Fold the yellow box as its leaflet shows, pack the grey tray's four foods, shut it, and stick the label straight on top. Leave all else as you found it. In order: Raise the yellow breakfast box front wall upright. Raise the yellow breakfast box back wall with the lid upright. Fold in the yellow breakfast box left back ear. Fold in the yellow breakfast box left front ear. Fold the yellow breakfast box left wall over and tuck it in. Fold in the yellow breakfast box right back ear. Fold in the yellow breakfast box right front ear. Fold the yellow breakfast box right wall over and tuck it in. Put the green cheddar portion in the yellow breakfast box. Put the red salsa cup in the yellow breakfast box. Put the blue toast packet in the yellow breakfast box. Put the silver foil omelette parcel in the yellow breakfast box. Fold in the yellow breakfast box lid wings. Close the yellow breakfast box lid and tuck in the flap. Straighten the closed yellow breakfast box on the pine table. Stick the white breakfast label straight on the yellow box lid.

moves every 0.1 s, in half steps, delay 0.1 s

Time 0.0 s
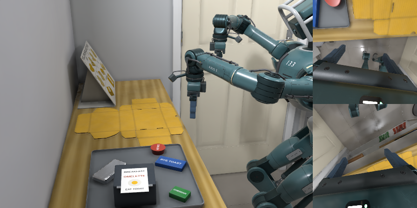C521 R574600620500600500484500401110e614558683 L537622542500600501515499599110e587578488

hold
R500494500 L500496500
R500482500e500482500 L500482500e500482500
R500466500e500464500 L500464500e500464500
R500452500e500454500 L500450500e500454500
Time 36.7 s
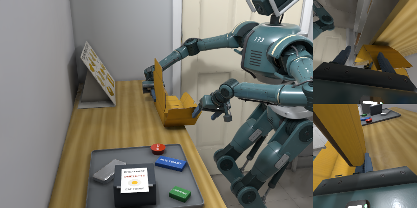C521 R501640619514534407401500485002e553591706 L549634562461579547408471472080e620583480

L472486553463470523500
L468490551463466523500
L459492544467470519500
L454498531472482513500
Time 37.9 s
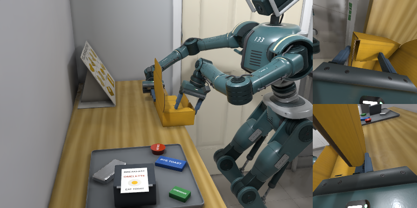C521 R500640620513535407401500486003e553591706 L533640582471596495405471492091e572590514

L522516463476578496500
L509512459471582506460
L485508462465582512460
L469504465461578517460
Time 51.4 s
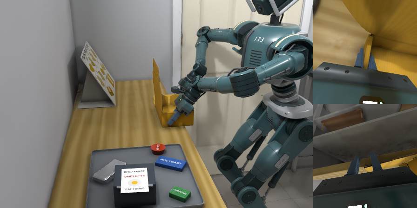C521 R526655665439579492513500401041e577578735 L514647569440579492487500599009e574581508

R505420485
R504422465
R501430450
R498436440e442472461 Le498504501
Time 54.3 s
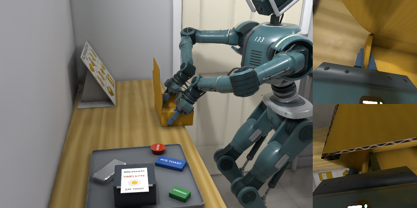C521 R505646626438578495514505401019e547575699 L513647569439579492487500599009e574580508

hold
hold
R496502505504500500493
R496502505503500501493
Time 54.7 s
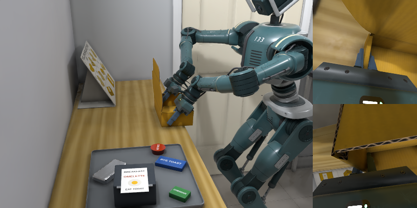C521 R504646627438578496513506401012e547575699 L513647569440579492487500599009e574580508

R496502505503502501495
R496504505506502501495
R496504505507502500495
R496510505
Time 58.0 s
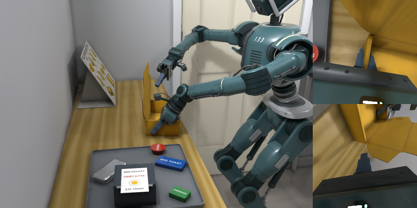C521 R497623625454552428495418444000e563578724 L494647546439579506510500600009e582576500

R419502454e447504439
R458502437
R510496444501500502500
R552498467
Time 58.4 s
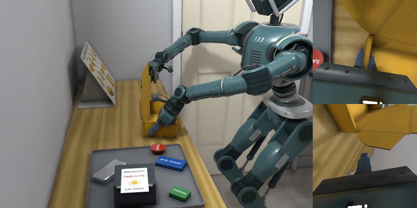C521 R483623615454550427494416446000e554577712 L494647546439579506511500599009e582576499

R573502485502502503500
R575508491503504505500
R570514484505506508500
R558514473506508510500
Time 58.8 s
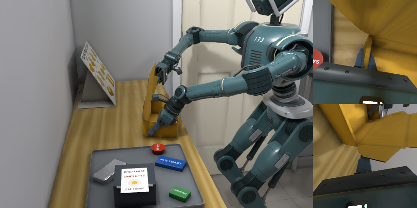C521 R498624612451550428496417445000e558582717 L494647546439579507513500599009e582576499

R538506455508508509500
R516498443508506509500
R495490447505504508500
R482486460503502505500
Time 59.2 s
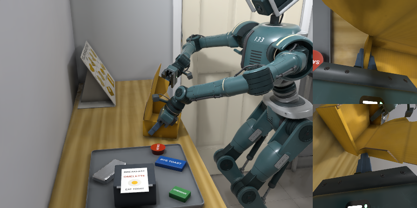C521 R504624603444550434498420440000e555590710 L494647546439579508513500599009e583575499

R478486469504502502500
R483490480
R503500501500498500500
R518506524496494498500 L500500507497500499500
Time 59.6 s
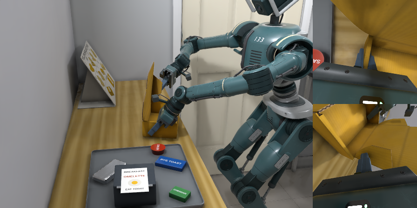C521 R500622598441551437498421439000e553589707 L494647545439579507510499599009e582576499

R515506543494492494500
R504504554493492493500 L499500503
R489500561494494494500
R479500560497496495500e523464537
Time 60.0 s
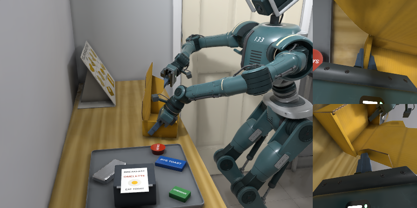C521 R502623608447550432498419442000e559586717 L494647546439579507511500599009e582576499

R482498539498498497500e513466525
Re504486507
R498502501
hold
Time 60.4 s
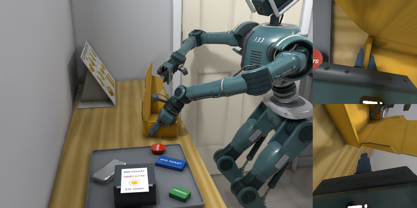C521 R500623614448550430497418443000e561582720 L494647546439579507511500599009e582575499

hold
hold
R503498501
hold
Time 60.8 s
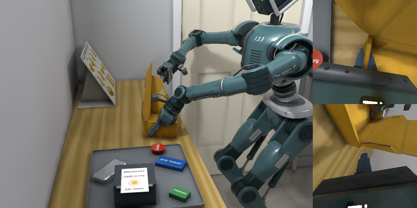C521 R499623615448550430497418443000e561582720 L494647546439579507511500599009e582575499

hold
hold
R496500517499500498500 L500500500500500500525
R494500535497498495500
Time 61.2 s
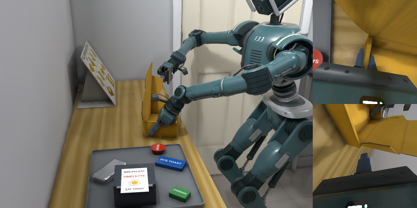C521 R499623616449550430497418443000e561581720 L494647546439579507511500599013e582575499

R491498546497498495500
R491496546495500492500 L502496499
R499488548491510475500 L518476498
R506480551488522458500 L536450497
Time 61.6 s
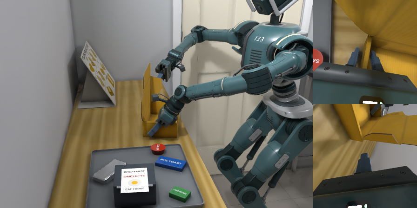C521 R498622626452552429488416447000e565575726 L495645546439579507511500599034e583574498

R513474551486528447500 L545434493
R513474551485528446500 L547436492
R512472549485528446500 L541438491
R510472550485528446500 L539434487502500496500
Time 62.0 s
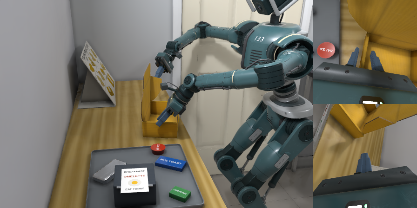C521 R500616636459562433447424462000e571571731 L505632544439579507511500599034e591568492

R512472549485530446500e523484514 L535432480505498485500
R513474551485530446500e523482514 L533434477508494476500
R513472551485530446500 L530434476510492470500e517464497
R513470551485528446500 L532434475510492470540
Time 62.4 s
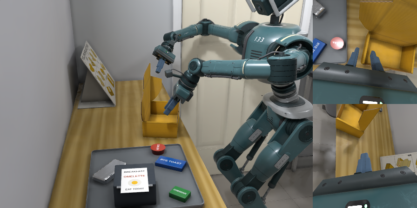C521 R503610647470568433416449485000e576568734 L512618540451586509507493600034e597562489

R512470549486528447500 L534432479510492470500
R512474549486528447500 L542438483510492470500
R512470549486530447500 L550440492509492469500
R512468549485530446500 L557442497510492468500
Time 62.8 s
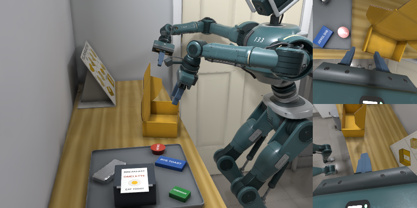C521 R505604658483570431402485509000e579567736 L521604537470594514499485599065e600556489

R511470547485528446500 L561446504510492470500
R512470549485528446500 L564448505510492470500
R512468549486528447500 L566450508510492470500
R510470546486526452500 L562452508509494473500
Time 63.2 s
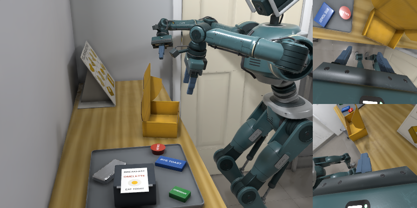C521 R508597668495567426408525529000e581567737 L534593538489597520490479597074e602553488

R505482527490518469500 L538470504505496482500e507486500
hold
R500500500
hold
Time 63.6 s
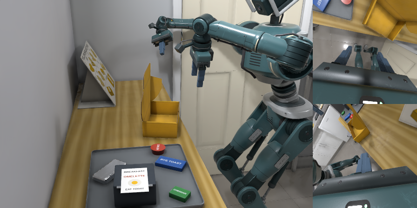C521 R508595672498564423415539535000e581566737 L539589538496597522486477596074e603551488

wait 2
B500501500
B501504498
B503508496
B505512494
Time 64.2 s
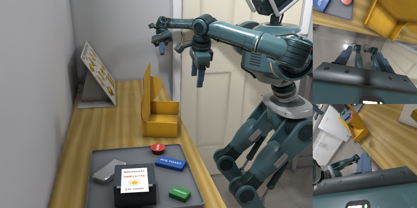C521 R509595671497564423415538535000e582566736 L539589538496597522487478597074e602551487

B506517492
B507521489
R502500499 B508524487
B509527486
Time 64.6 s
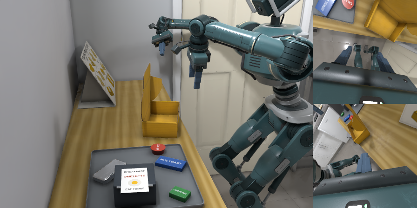C521 R509594667495564423416538537000e584566729 L535589533497597522489478597074e597551480

B510530485
B512533484
B513535483
B513537481
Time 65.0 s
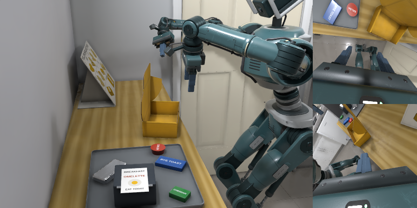C521 R508595659492564424417538541000e586566717 L529589524498597522494477597074e588551468

B513538480
B514539480
B514540480
B514539481
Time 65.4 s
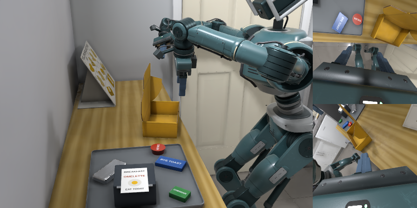C521 R508595650487564424420538546000e589566703 L520589514499597522499477597074e576551454

B513538481
B513536481
B513536481
B512534483
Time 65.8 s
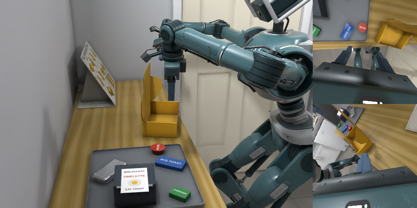C521 R506595641483564425423538550000e591566690 L511589504501597523505477597074e563551442

B511532484
B510528486
B509525487
B507522489
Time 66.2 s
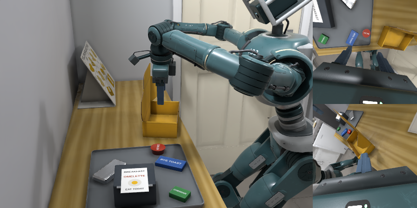C521 R505595633480564426425538554000e591566679 L503589497502597523509477597074e553551432

B506519490
B505515493
B504510495
B502505497
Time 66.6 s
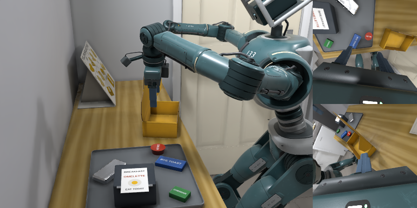C521 R504595629478564427426538556000e591566673 L499589492502597523512477597074e548551427

hold
hold
hold
hold
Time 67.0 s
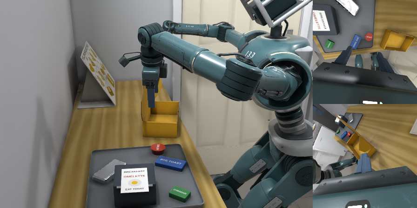C521 R504595629478564427427538556000e591566673 L498589492502597522512477597074e547551427

L520536461490468504500
L542572424482434509500
L554586405479420511500
L555586404478418509500
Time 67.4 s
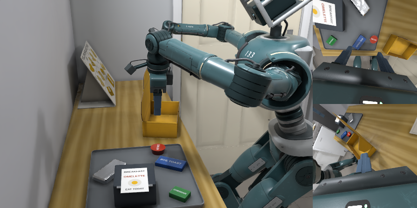C521 R504595629478564427427538556000e591566673 L504598482493599513483486598074e558558418

L555586407478420509500
L556586406478420509500
L554588409479422508500
L545590417481430507500
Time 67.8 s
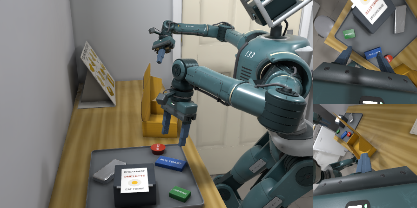C521 R504595629478564427427538556000e591566673 L516617462485598490432497573074e573568410

L521598440487458506500
L502598461
L493564481
L496522493500500500500
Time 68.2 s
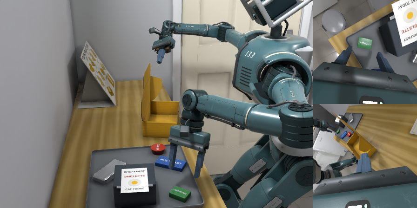C521 R504595629478564427427538556000e591566673 L520636451486597478416500554074e578573409

hold
hold
L500500500
L500506500
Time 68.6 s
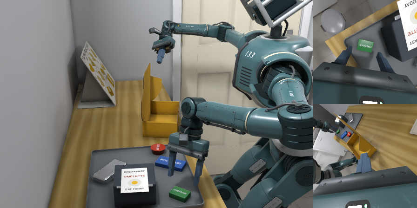C521 R504595629478564427427538556000e591566673 L520637451486597478416500554074e578573409

L493532493
L487558487500498500500
L489558486
L494542490
